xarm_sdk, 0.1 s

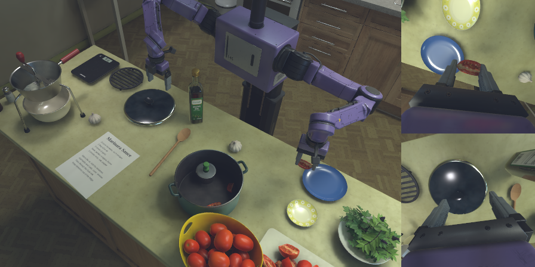R 439 -214 162, 1 0 -100, -14 99 0, 94. L 351 506 150, -1 0 -100, 35 -94 0, 50. Base. Camera 1132 722 1116, -47 -46 -75, -70 71 1
right.set_servo_cartesian([439.5, -213.6, 161.7, -179.9, 0.3, -171.8])
right.set_gripper_position(850)
left.set_servo_cartesian([351.5, 505.6, 149.8, -179.7, 0.3, 20.5])
left.set_gripper_position(453)
base.move(0.0, 0.0, 0.0)

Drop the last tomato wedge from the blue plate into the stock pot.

right.set_servo_cartesian([439.5, -213.9, 161.7, -180.0, 0.3, -171.8])
left.set_servo_cartesian([410.1, 459.6, 150.0, -180.2, 0.1, 23.4])
left.set_gripper_position(447)
base.move(0.2, 0.0, 0.0)
